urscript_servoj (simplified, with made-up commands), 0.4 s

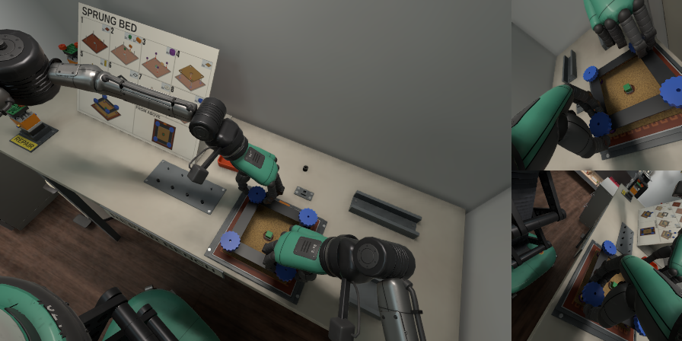R joints 77 65 -69 108 116 -78 -65, 414 -187 58, 0 0 -100, -23 97 0, 35, tips 16 22 124, 24 72 125, 6 72 125, -10 40 62, -21 40 56. L joints 105 31 -103 96 97 -43 -3, 506 -34 56, 1 0 -100, -40 91 -1, 35, tips 15 -20 124, 24 -70 126, 7 -70 125, -9 -40 64, -21 -39 58. Torso joints 252. Base. Camera 257 -211 603, 45 34 -83, 65 -76 4
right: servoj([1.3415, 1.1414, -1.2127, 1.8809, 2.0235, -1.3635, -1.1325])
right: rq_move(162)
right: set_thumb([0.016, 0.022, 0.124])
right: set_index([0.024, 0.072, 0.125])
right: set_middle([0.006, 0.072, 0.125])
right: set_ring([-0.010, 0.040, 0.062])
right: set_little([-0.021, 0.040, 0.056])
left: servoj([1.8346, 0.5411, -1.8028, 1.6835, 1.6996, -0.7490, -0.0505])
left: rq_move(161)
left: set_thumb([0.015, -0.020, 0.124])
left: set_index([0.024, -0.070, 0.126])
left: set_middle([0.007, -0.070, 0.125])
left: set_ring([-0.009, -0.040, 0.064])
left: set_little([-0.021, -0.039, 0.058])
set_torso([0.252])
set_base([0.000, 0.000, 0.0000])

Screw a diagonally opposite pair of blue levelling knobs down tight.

right: servoj([1.3585, 1.3511, -1.2724, 2.1524, 1.7478, -0.9924, -0.4318])
right: rq_move(201)
right: set_thumb([0.016, 0.034, 0.122])
right: set_index([0.023, 0.066, 0.125])
right: set_middle([0.006, 0.067, 0.124])
right: set_ring([-0.010, 0.040, 0.059])
right: set_little([-0.021, 0.040, 0.053])
left: servoj([1.6679, 0.4088, -1.5985, 1.3344, 2.0935, -1.1346, -1.0255])
left: rq_move(201)
left: set_thumb([0.016, -0.034, 0.121])
left: set_index([0.023, -0.059, 0.124])
left: set_middle([0.006, -0.063, 0.123])
left: set_ring([-0.010, -0.040, 0.059])
left: set_little([-0.021, -0.039, 0.054])
